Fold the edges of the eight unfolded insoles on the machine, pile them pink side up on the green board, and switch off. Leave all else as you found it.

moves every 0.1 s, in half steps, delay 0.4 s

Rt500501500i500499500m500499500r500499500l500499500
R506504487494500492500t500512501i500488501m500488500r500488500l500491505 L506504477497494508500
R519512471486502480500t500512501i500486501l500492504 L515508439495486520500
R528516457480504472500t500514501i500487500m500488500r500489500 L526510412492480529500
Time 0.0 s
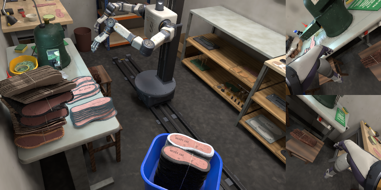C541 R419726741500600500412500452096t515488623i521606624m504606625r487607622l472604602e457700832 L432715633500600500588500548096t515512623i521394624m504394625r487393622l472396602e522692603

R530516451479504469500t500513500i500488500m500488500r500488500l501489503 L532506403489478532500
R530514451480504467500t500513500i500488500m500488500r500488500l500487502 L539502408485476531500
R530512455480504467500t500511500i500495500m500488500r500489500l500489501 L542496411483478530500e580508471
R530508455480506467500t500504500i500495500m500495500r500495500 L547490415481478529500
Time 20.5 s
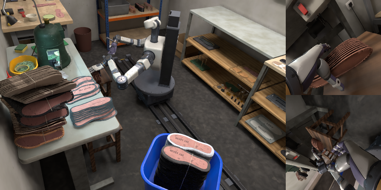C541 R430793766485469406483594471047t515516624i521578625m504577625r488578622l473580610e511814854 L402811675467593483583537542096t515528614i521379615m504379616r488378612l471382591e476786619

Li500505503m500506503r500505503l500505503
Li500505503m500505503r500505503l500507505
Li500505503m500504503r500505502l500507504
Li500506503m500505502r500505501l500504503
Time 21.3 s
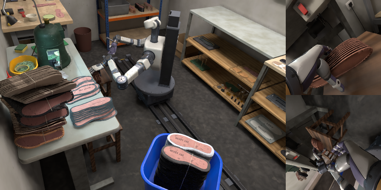C541 R430793766485469406483594471047t515516624i521578625m504577625r488578622l473580610e510814854 L402811675467593483583537542096t515530613i521394624m504393625r488393621l472397603e476786619

Li500505500m500505500r500504500
Li500504500m500505500r500505500
Li500505500m500505500r500505500l500501500
Lt500501499m500505500r499505500
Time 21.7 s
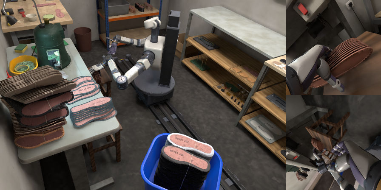C541 R430793766485469406483594471047t515516624i521578625m504577625r488578622l473580610e510814854 L402811675467593483583537542096t515529613i521401626m504399625r488400622l472397603e476786619

Li500504500m500505500r499505500
Lt500501499i500504500m500505500r500505500l500498499
Li500505500m500505500r500505500l500495498
Li500504500m500505500r500505500l500495497
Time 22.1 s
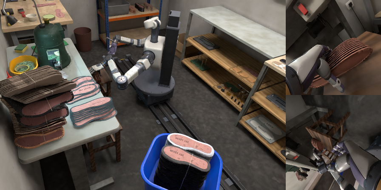C541 R430793766485469406483594471047t515516624i521578625m504577625r488578622l473580610e510814854 L402811675467593483583537542096t515530612i521408625m504406625r488406621l472399604e476786619

Li500505500m500505500r500505500
Li500505500m500505500r500505500
Li500505500m500505500r500505500
Li500499500m500505500r500499500
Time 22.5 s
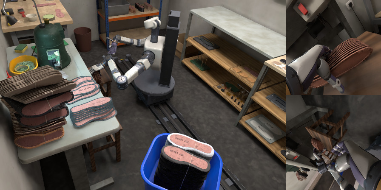C541 R430793766485469406483594471047t515516624i521578625m504577625r488578622l473580610e510814854 L402811675467593483583537542096t515531612i521413625m504412625r487412621l472395602e476786619

Lm499505500r500499500
Lt500497502i500503500m500501500r500501500
Lt500487507i500510499m500504499
Lt500477511i500516498m500508498r500504500l500501501
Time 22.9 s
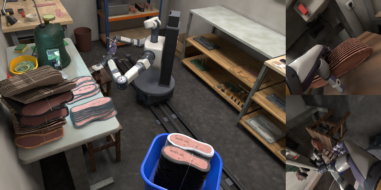C541 R430793766485469406483594471047t515516624i521578625m504577625r488578622l473580610e510814854 L402811675467593483583537542096t515532611i521417625m505418625r487416622l472393600e476786619

Lt501476510i500517498m500510498r500504500
Li500520497m500513498r500504500
Lt501484503i500525495m500518497r500504500
Lt499475503i499532493m500523496r500504500l500501501
Lr500504499
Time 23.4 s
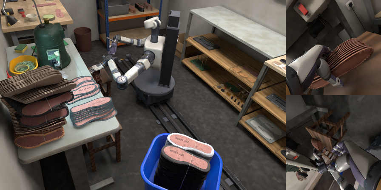C541 R430793766485469406483594471047t515516624i521578625m504577625r488578622l473580610e510814854 L402811675467593483583538542081t515516620i521420625m504421625r487418622l471394601e476786619

Lt497475503r500503500
Lt496475503r500503500l501502501
R500500500 L503494499
L504468495501498496500
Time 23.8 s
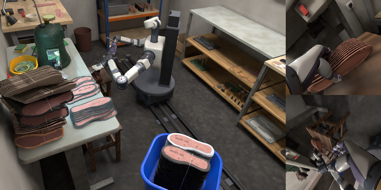C541 R430793766485469406483594471047t515516624i521578625m504577625r488578622l473580610e511814854 L402810675466592483582538542070t517509623i521423626m504425627r487423622l471395602e476786619

L509446486t495476503l500499499
L516438472500498500500
L529452453497498501500
L543468432496498505500l500498499
L552480418495498507500
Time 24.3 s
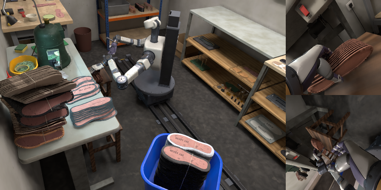C541 R430794766485469406484594471047t515516624i521578625m504577625r488578622l473580610e511814854 L402809675467593483583537542070t516511623i520424627m503427627r487424622l472397603e476785619

L558490406495498507500
L562492401497498508500
L565492400497498508500
L565492400495498509500e652412470
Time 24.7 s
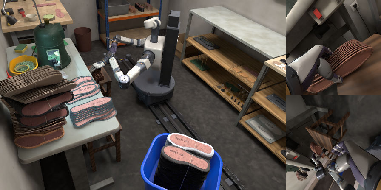C541 R430793766485469406483594471047t515516624i521578625m504577625r488578622l473580610e511814854 L409798664465592481581540543070t515511623i520425627m503427627r487424622l472395601e488778609

L563492399495498509500e652416489
L557498403497498508500
L545510412498498506500
L528530425
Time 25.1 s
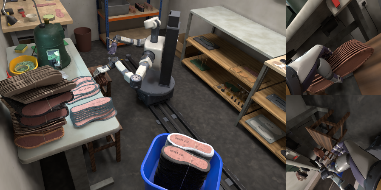C541 R430793766485469406483594471047t515516624i521578625m504577625r488578622l473580610e511814854 L419797647461590479579544543070t515511623i520425627m503427627r487424622l472394601e509766601

L507552437
L487572453501500498500t499475503i500528492m501519494r500501501
L470590464501500496500
L459600473502500494500
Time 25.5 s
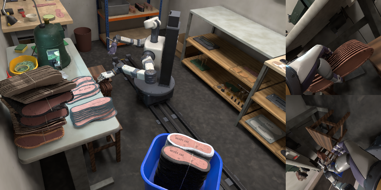C541 R430793766485469406483594471047t515516624i521578625m504577625r488578622l473580610e511814854 L430797628456587476576550542070t514511623i520425627m503427627r487424622l472394601e536751601

L455604476503498492500m501518494r500503500
L454604475505498493500
L456602474504500495500
L456602474502500494500
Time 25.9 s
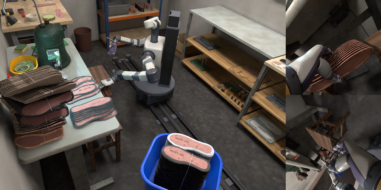C541 R430793766485469406483594471047t515516624i521578625m504577625r488578622l473580610e510814854 L428814616457587476576549542070t515511623i520424627m504427628r487424623l472394601e533753600

L456604474502500494500
L455604476504500495500
L455602476504500495500
L454600475502498494500
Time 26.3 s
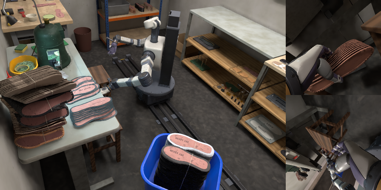C541 R430793766485469406484594471047t515516624i521578625m504577625r488578622l473580610e510814854 L420832612461589478578545544070t515511623i520424627m504427628r487424623l472394601e522760599

L452598473502498494500
L449594471
L444586468501500496500
L432576464e432562542
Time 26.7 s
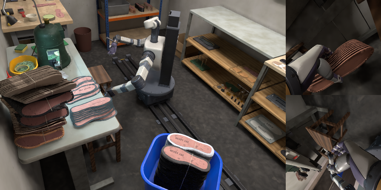C541 R430793766485469406484594471047t515516624i521578625m504577625r488578622l473580610e510814854 L411854607465591480580540544070t515511623i520424627m504427628r487424623l472394601e509770601

L425566459
L425556459
L435554462502498501500
L450550472
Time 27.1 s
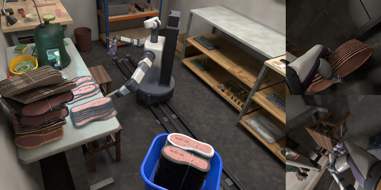C541 R430793766485469406484594471047t515516624i521578625m504577625r488578622l473580610e510814854 L401874601468593481581537545070t515511623i520424627m504427628r487424623l472394601e496783606

L469550485
L484542492
L495524496
L499504497t498474503i500527493m500517495r500503500
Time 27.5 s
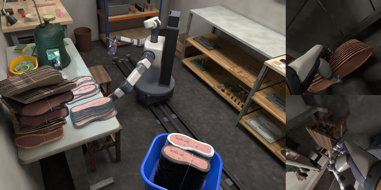C541 R430794766485469406484594471047t515516624i521578625m504577625r488578622l473580610e511814854 L387887593469593482582536545070t515511623i520424627m504427628r487424623l472394601e484797617

hold
hold
hold
hold
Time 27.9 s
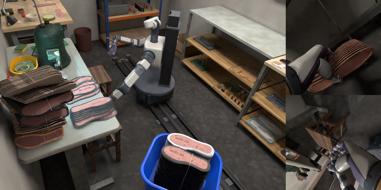C541 R430794766485469406484594471047t515516624i521578625m504577625r488578622l473580610e511814854 L383896591469593483581536546070t515511623i520424627m504427628r487424623l472394601e479807627

L498496499
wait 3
L498500499
L498504499
L500508500
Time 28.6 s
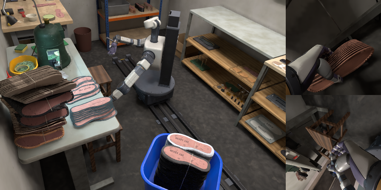C541 R430793766485469406484594471047t515516624i521578625m504577625r488578622l473580610e511814854 L383896591469593482581536546070t515511623i521424627m504426628r487424623l472394601e479807627

L500510500
L501510498
L500512500
L499496502
hold
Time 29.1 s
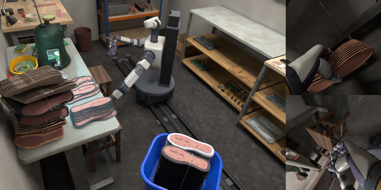C541 R430793766485469406484594471047t515516624i521578625m504577625r488578622l473580610e511814854 L382897591469593482581536546070t515511623i521424627m504426628r487424623l472394601e478809629

L500498500
hold
hold
hold
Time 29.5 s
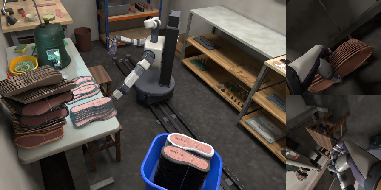C541 R430794766485469406484594471047t515516624i521578625m504577625r488578622l473580610e511814854 L382897591468593483581536546070t515510623i521424627m504426628r487424623l472394601e478809629

L501500498t499483503i499519496m501512497
Lt500496501i500504500m500503500r500501500
Lt500502500i500499500m500499500r500498500l500498499
Lt499504499i500497499m500497499r500496500l500496497
Lt499505499i500493499m500492499r500491499l500494495
L500500500t499508496i500476497m500479497r500483499l500490491
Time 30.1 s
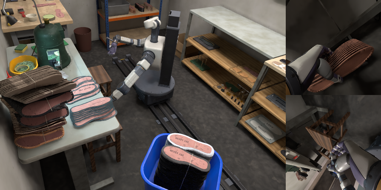C541 R430793766485469406483594471047t515516624i521578625m504577625r488578622l473580610e511814854 L382897591468593482581536546071t516510623i521424627m504426628r487424623l472394601e478810629

Lr500486499l500493494
Lt499504497i500489499m500486498r500491499l500498498
Lt500500498i500501500m500496499r500494499l499502502
Lt500498500i500504501r500496499l499502502
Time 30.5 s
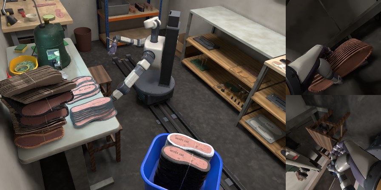C541 R430793766485469406483594471047t515516624i521578625m504577625r488578622l473580610e511814854 L383898591468593482581536546080t516516622i521419626m504422628r487420623l472392600e478810629

Lt502498500m500501500l500506504
Lt499497501l500507505
Lt499497501i500501500l500506504
Lt500497501l500505503
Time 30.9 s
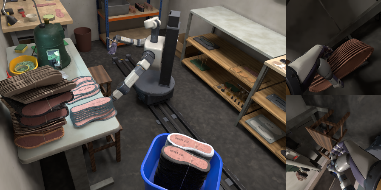C541 R430793766485469406483594471047t515516624i521578625m504577625r488578622l473580610e511814854 L382897591468593482581536546096t515522618i521400625m504402625r487405622l472390598e478809629

Lt500497501l501506503
Lt501498501
Lt503499501
Lt501499501
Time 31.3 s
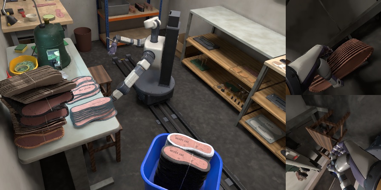C541 R430793766485469406483594471047t515516624i521578625m504577625r488578622l473580610e511814854 L383898591469593482581536546096t515520618i521403625m504403625r487402621l472396603e478809629

hold
hold
hold
Lt499500501
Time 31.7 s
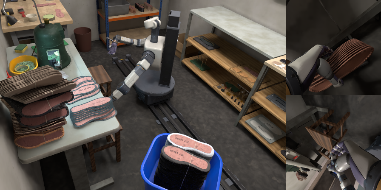C541 R430793766485469406483594471047t515516624i521578625m504577625r488578622l473580610e511814854 L383897591468593482581536546096t516518619i521403625m504403625r487402621l473402606e478809629

hold
hold
Lt500499500
hold
Lt501499500
Lt503500500
Lt503500500
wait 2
Lt500499501
hold
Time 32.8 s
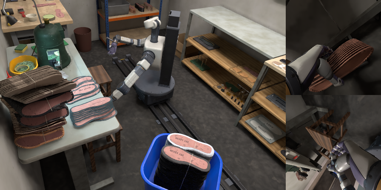C541 R430793766485469406483594471047t515516624i521578625m504577625r488578622l473580610e511814854 L383897591468593482581536546096t519519619i521403625m504403625r487402621l473402606e478809629

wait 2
Lt501499500
hold
Lt501499500
Lt499499500
Lt497500500
Lt496499500
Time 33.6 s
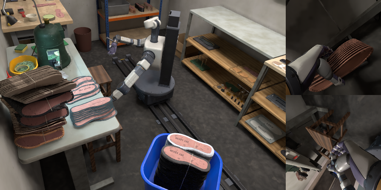C541 R430793766485469406483594471047t515516624i521578625m504577625r488578622l473580610e511814854 L383898591468593482581536546096t520519620i521403625m504403625r487402621l473402606e478809629

Lt499500500
Lt498499499
Lt500499499
Lt497500499
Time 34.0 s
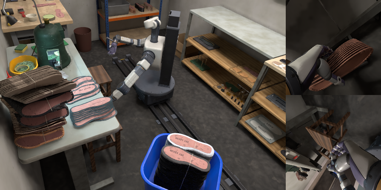C541 R430793766485469406483594471047t515516624i521578625m504577625r488578622l473580610e511814854 L383898591468593482581536546096t518519619i521403625m504403625r487402621l473402606e478810629

Lt499500500
Lt497500500
Lt502500500
hold
Lt498500500
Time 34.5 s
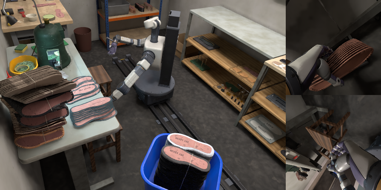C541 R430793766485469406483594471047t515516624i521578625m504577625r488578622l473580610e511814854 L383897591469593482581536546096t516519618i521403625m504403625r487402621l473402606e478809629

Lt501500500
hold
Lt502500500
Lt500500499
Lt498500500
Lt497499501
Lt496498502
hold
Lt500499501
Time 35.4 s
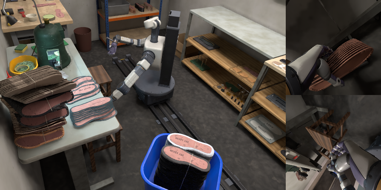C541 R430793766485469406483594471047t515516624i521578625m504577625r488578622l473580610e511814854 L383897591469593482581536546096t517520617i521403625m504403625r487402621l473402606e478809629

L500502500t497498501
Lt503499501
L500500500t502499500
Lt504500500
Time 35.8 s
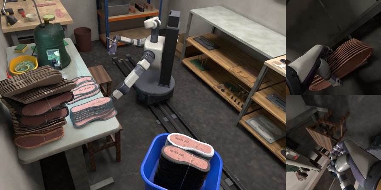C541 R430793766485469406483594471047t515516624i521578625m504577625r488578622l473580610e511814854 L383898591469593482581536546096t514519619i521403625m504403625r487402621l473402606e478809629

hold
L500500500t498500499
Lt502500499
Lt502501499
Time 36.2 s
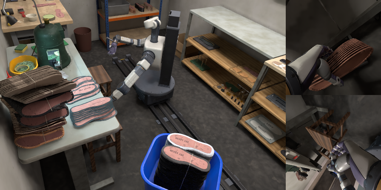C541 R430793766485469406483594471047t515516624i521578625m504577625r488578622l473580610e511814854 L383898591469593482581536546096t515519619i521403625m504403625r487402621l473402606e478810629

Lt501501499
L500492500t499500501i500494500m500494500r500494500l499495498
L503468503499502502500t498494505
L509442503m500495500
L514430507i500499500
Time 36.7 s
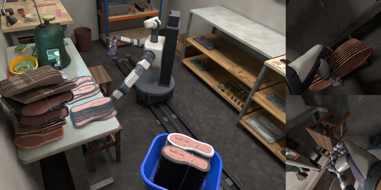C541 R430793766485469406483594471047t515516624i521578625m504577625r488578622l473580610e511814854 L383898591468593482581536546096t518520618i521403625m504403625r487402621l473402606e478810629

L519430511t499496501i500501500
L530432517500502500500t500491502i500504501m500502500
L543430523t500498501i500498500m500500499
L556430532t500499501m500499500
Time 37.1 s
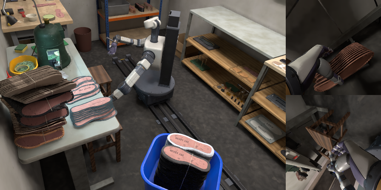C541 R430793766485469406483594471047t515516624i521578625m504577625r488578622l473580610e511814854 L384890592467593482581537545096t516515622i521397625m504397625r487396621l472398603e481804623

L567430538500500500500
L573430540
L571428540
L567420538499500502500
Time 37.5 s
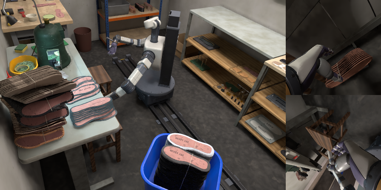C541 R430793766485469406483594471047t515516624i521578625m504577625r488578622l473580610e511814854 L390876595467593482581538545096t515510624i521400626m504398625r487396621l472398603e489790612

L560414536499500504500
L553408531498502506500
L545404528498502506500
L544398526498500506500e565452491
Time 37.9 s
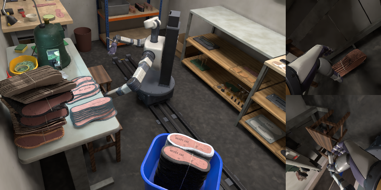C541 R430793766485469406483594471047t515516624i521578625m504577625r488578622l473580610e511814854 L406859604466592481581539545096t515510624i521397625m504396625r487396621l472398603e505774602

L542398525498500506500
L542396525495500507500
L542398525495500507500
L542400525497500508500
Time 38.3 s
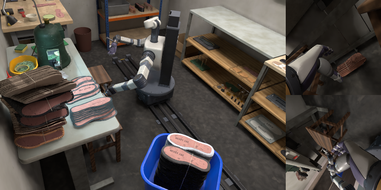C541 R430793766485469406483594471047t515516624i521578625m504577625r488578622l473580610e511814854 L415843610463591479580542543096t515510624i521397625m504396625r487396621l472398603e514765600

L543398523497500508500
L542398525496500505500
L538398526496500505500
L529396525
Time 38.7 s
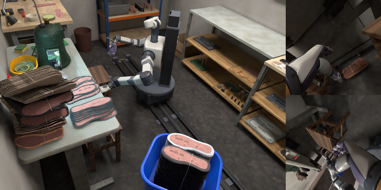C541 R430793766485469406483594471047t515516624i521578625m504577625r488578622l473580610e511814854 L425819615458588477577548543096t515510624i521397625m504396625r487396621l472398603e530754600

L519396526
L505392527503500497500
L495394528504500495500
L487390525505498493500
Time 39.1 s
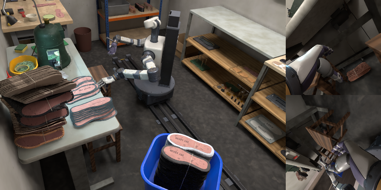C541 R430793766485469406483594471047t515516624i521578625m504577625r488578622l473580610e511814854 L432801620455586475575551541096t515510624i521397625m504396625r487396621l472398603e540749601

L483390526505498493500e451514489
L482392528505500493500
L484400526505500493500
L489424519502500494500
